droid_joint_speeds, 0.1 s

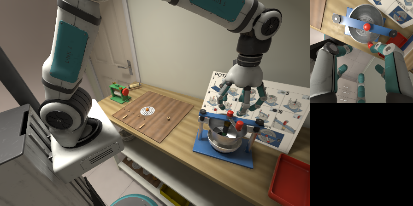R joints 30 24 91 0 65 71, 550 -277 1340, 0 0 -100, -19 -98 0, 79, tips 0 -48 147, 45 -14 147, 28 39 147, -28 38 147, -45 -14 147. Torso joints 956. Base. Camera 96 -456 1650, 44 70 -56, 81 -58 -10

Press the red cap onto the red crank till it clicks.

[0.00, -0.01, 0.01, 0.00, 0.00, 0.00, 0.49, 0.000, 0.000, 0.000, 0.000, 0.000, 0.000, 0.000, 0.000, 0.000, 0.000, 0.000, 0.000, 0.000, 0.000, 0.000, 0.000, 0.000, 0.000, 0.00]
